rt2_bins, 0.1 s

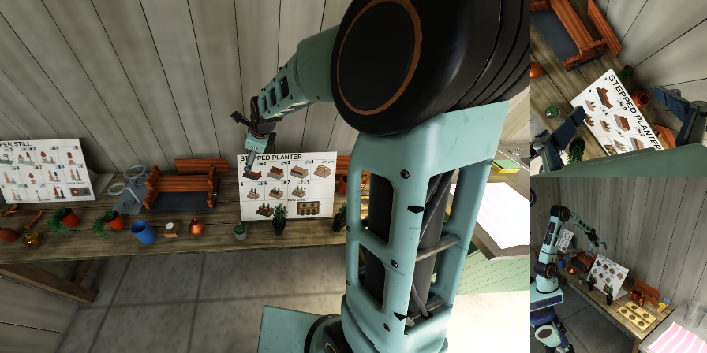R 563 279 314, 47 25 -85, 88 -14 45, 138. Base. Camera 0 148 758, 70 11 -71, 15 -99 0

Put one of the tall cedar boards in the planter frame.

0 128 134 129 128 125 133 0 128 128 128
